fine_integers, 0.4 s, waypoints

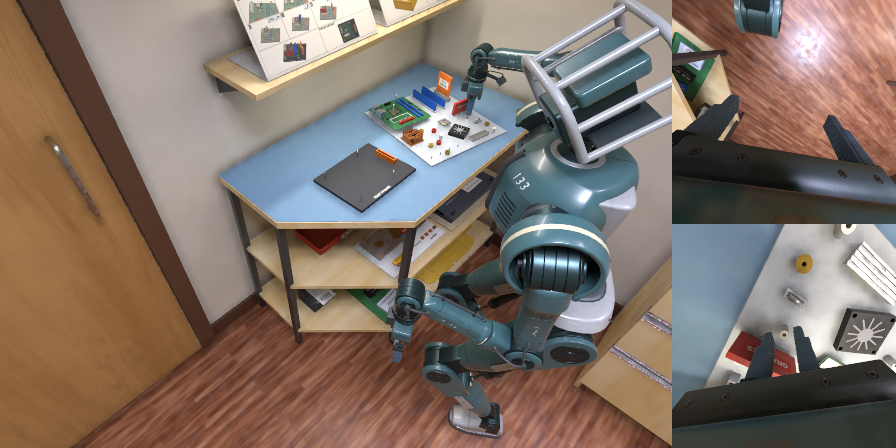R 240 -660 845, 0 0 -100, -11 99 0, 25. L 290 229 670, 0 0 -100, 0 100 0, 110. Base. Camera 274 792 1697, 22 -65 -73, -95 -31 -2
24028,-65995,84523,-1761,31322,-56,2541,29004,22926,66960,0,31414,-1,11000,0,0,0

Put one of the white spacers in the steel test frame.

24100,-66006,82880,-1774,31324,-49,2541,29010,22914,66957,0,31417,3,11000,1,-1,0
